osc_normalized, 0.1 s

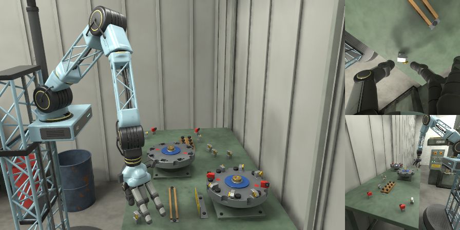R 486 -423 934, 0 0 -100, 65 -76 0, 41, tips 0 -33 176, 30 125 157, 0 31 178, -30 124 158. Base. Camera 631 -1371 1595, 0 95 -31, 100 -1 -3

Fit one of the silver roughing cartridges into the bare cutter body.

[0.000, 0.000, -0.038, 0.002, -0.013, -0.027, 0.46, 0.000, 0.000, 0.000, 0.000, 0.000, 0.000, 0.000, 0.000, 0.000, 0.000, 0.000, 0.000, 0.000, 0.000, 0.000]
